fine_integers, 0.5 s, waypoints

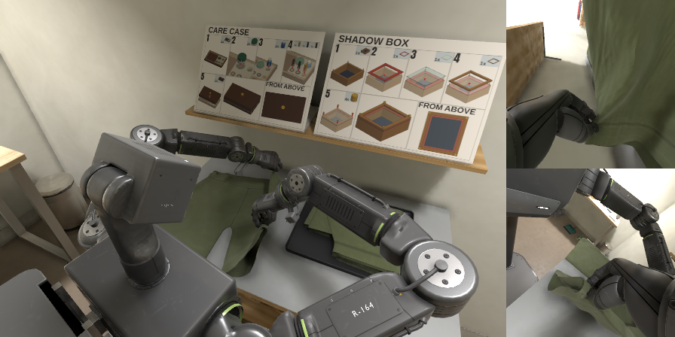R 365 -20 194, 0 0 -100, -25 97 0, 0, tips 10 45 99, 19 49 105, 3 51 106, -11 44 102, -24 46 92. L 686 174 103, 58 15 -80, -38 92 -11, 0, tips 13 -37 103, 18 -50 106, 3 -49 105, -11 -43 103, -23 -45 92. Base. Camera -54 -328 782, 62 50 -60, 61 -79 -3
36484,-1955,19423,3889,-31154,32,0,1035,4474,9928,1861,4895,10514,252,5116,10591,-1087,4389,10244,-2368,4556,9193,68586,17395,10314,-5312,24371,324,4,1251,-3685,10291,1781,-5010,10585,269,-4888,10530,-1078,-4323,10262,-2298,-4515,9175,0,0,0

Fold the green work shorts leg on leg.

33527,5272,22825,4264,-31142,-12,0,1870,7226,7814,1612,2563,9276,403,3600,9865,-1078,4330,10224,-2356,4536,9188,66374,22071,11833,-5260,24191,336,0,1489,-5381,9496,1699,-3684,10017,367,-4292,10200,-1078,-4316,10262,-2298,-4415,9175,8,-11,1
